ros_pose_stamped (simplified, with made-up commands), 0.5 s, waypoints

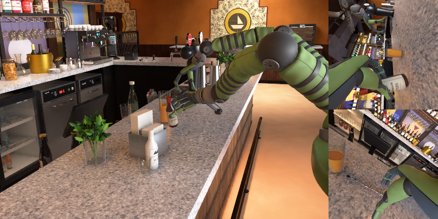R 803 -328 125, -4 0 -100, 100 1 -4, 80, tips 15 -7 144, 23 88 144, 6 88 143. L 754 74 116, 80 22 -56, -41 87 -26, 41, tips 15 -15 147, 23 -70 144, 6 -71 144. Camera 317 1278 488, 35 -90 -27, -93 -36 -3
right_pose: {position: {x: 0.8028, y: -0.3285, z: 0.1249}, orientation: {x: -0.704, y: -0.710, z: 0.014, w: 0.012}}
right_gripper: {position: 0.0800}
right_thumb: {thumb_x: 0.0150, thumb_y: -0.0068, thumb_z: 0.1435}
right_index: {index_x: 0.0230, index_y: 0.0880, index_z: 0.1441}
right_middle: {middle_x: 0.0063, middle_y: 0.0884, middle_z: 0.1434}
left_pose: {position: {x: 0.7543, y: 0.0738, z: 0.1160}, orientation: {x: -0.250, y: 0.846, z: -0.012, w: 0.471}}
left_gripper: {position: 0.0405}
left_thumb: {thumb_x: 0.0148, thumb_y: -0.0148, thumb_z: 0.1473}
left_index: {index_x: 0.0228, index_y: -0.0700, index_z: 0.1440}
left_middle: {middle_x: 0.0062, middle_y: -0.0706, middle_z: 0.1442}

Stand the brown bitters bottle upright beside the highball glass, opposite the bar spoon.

right_pose: {position: {x: 0.8028, y: -0.3285, z: 0.1249}, orientation: {x: -0.704, y: -0.710, z: 0.015, w: 0.012}}
right_gripper: {position: 0.0808}
right_thumb: {thumb_x: 0.0151, thumb_y: -0.0071, thumb_z: 0.1435}
right_index: {index_x: 0.0229, index_y: 0.0882, index_z: 0.1441}
right_middle: {middle_x: 0.0063, middle_y: 0.0886, middle_z: 0.1435}
left_pose: {position: {x: 0.8488, y: 0.0076, z: 0.0935}, orientation: {x: -0.112, y: 0.838, z: 0.020, w: 0.534}}
left_gripper: {position: 0.0258}
left_thumb: {thumb_x: 0.0178, thumb_y: -0.0368, thumb_z: 0.1473}
left_index: {index_x: 0.0209, index_y: -0.0520, index_z: 0.1386}
left_middle: {middle_x: 0.0060, middle_y: -0.0604, middle_z: 0.1408}
